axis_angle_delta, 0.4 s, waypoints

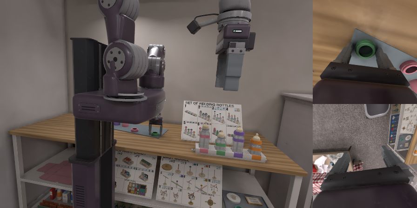R 330 -246 440, 0 0 -100, 0 100 0, 94. L 39 514 19, 0 0 -100, -100 -5 0, 70. Base. Camera 239 -675 455, -17 97 -17, 98 18 5

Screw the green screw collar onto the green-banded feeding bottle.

right position: 0.0 0.0 0.0
left position: 0.0 0.0 0.0; gripper: 3.0
base: 0.0 0.0 0.0
